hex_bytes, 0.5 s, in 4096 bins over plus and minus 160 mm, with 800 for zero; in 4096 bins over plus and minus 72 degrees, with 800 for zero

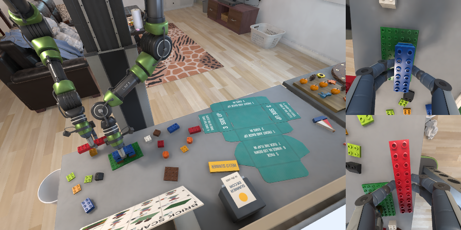R -430 658 456, 0 100 0, -47 0 88, 26, tips 0 -22 144, 12 21 146, -12 22 146. L -281 673 405, -1 100 2, 47 2 -88, 26, tips 0 21 144, 12 -22 146, -12 -22 146. Base. Camera 735, -5 73 68, 100 6 0

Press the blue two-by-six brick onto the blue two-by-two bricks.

800800800800800800EA880080080080080080080080080080A80784080A7F57FFEA6800800800800800800800800800800800800
